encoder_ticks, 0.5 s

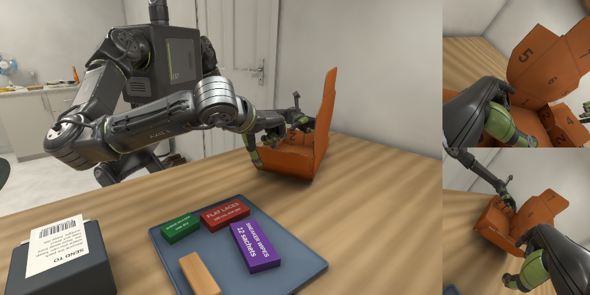R joints 31 52 -20 97 104 -71 -62, 474 -232 125, 22 31 -93, 17 92 35, 36, tips 15 12 124, 15 81 125, 6 43 74, -10 40 66, -22 39 60. L joints 16 15 6 78 96 -66 2, 519 143 67, -8 -99 -11, -100 8 -4, 63, tips 21 7 123, 15 -97 125, 6 -44 74, -10 -40 66, -22 -39 60. Torso joints 373. Base. Camera 610 -737 349, -42 83 -38, 90 44 -3
2399,2640,1822,3155,3230,1238,1337,36,15,12,124,15,81,125,6,43,74,-10,40,66,-22,39,60,2228,2214,2111,2933,3141,1293,2070,63,21,7,123,15,-97,125,6,-44,74,-10,-40,66,-22,-39,60,373,0,0,2048

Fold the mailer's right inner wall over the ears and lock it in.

2392,2642,1825,3143,3234,1233,1320,36,15,12,124,15,81,125,6,44,73,-10,40,66,-21,39,60,2223,2211,2110,2917,3137,1290,2063,59,7,7,123,9,-90,125,6,-44,75,-10,-40,66,-21,-39,59,373,0,0,2048
